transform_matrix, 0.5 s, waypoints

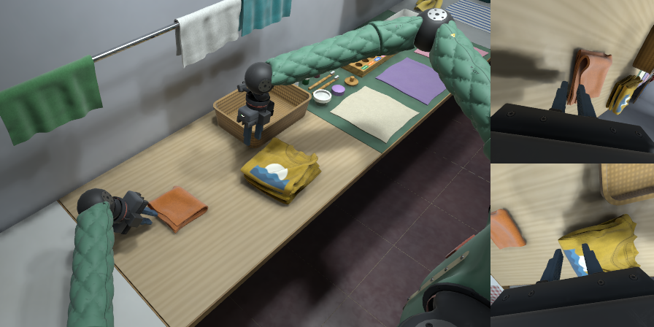R 795 -91 159, 0 11 -99, 0 -99 -11, 37. L 851 274 43, -3 -63 -77, -4 -77 63, 19. Base. Camera 144 620 1027, 48 -51 -71, -71 -70 2
right matrix: 1.000 -0.002 -0.002 0.795 -0.001 -0.993 0.114 -0.091 -0.003 -0.114 -0.993 0.159; gripper: 0.037
left matrix: 0.999 -0.043 -0.029 0.851 -0.052 -0.773 -0.632 0.274 0.004 0.633 -0.774 0.043; gripper: 0.019
base: 0.000 0.000 0.000

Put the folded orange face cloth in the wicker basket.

right matrix: 1.000 0.000 0.004 0.839 0.000 -0.985 0.172 0.060 0.004 -0.172 -0.985 0.106; gripper: 0.040
left matrix: 0.953 -0.272 -0.132 0.845 -0.302 -0.836 -0.459 0.317 0.014 0.477 -0.879 0.090; gripper: 0.025
